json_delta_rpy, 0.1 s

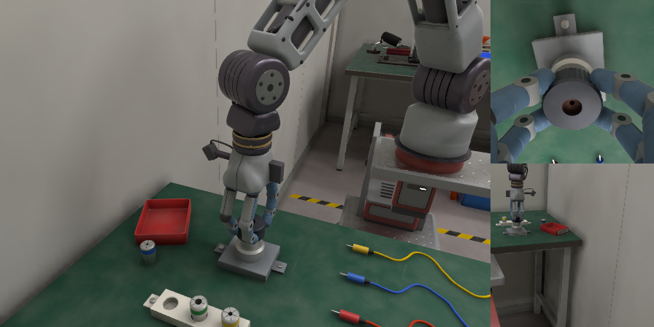R 767 -313 841, 0 0 -100, -99 12 0, 27, tips 20 -21 145, 18 22 145, -18 24 146, -18 -24 146. Base. Camera 1200 -150 1213, -82 -33 -48, -38 93 1

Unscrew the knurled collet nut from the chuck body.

{"arm": {"position": {"x": -0.1, "y": 0.4, "z": -0.1}, "rotation": {"roll": 0.0, "pitch": 0.0, "yaw": 11.1}, "grip": 0.10}}
